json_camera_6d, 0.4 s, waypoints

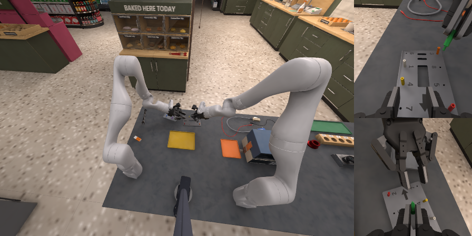R 127 -20 903, -50 11 86, 39 -85 34, 5. L 51 -23 988, 85 33 41, 0 78 -62, 34. Camera 820, 0 -62 -78
{"right": {"position": [0.127, -0.020, 0.903], "rotation": [-0.771, -0.508, -0.384, 0.392, -0.854, 0.342], "gripper": 0.005}, "left": {"position": [0.051, -0.023, 0.988], "rotation": [0.525, -0.528, -0.667, 0.001, 0.784, -0.620], "gripper": 0.034}}

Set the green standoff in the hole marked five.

{"right": {"position": [0.121, -0.014, 0.899], "rotation": [-0.812, -0.567, -0.137, 0.519, -0.809, 0.274], "gripper": 0.004}, "left": {"position": [0.051, -0.023, 0.987], "rotation": [0.527, -0.528, -0.666, 0.002, 0.785, -0.620], "gripper": 0.034}}
